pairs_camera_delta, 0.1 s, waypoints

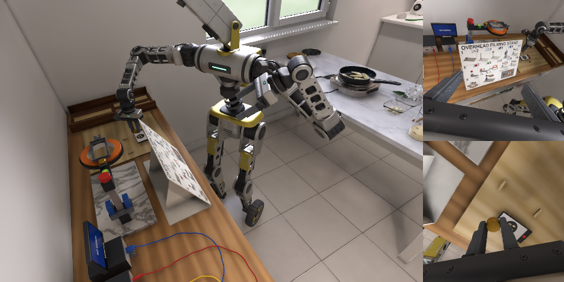R -404 -58 1233, 6 77 64, -98 -8 19, 25. L 95 -118 767, -77 43 48, 6 -70 72, 110. Base. Camera 849, -5 -77 -64

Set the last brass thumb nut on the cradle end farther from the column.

R: position x=-26 y=+1 z=-49 rotation rx=-0.4 ry=-5.4 rz=-4.5 grip=-10 | L: position x=+0 y=+0 z=+0 | base forward=+0 left=+0 turn_left=+0.0
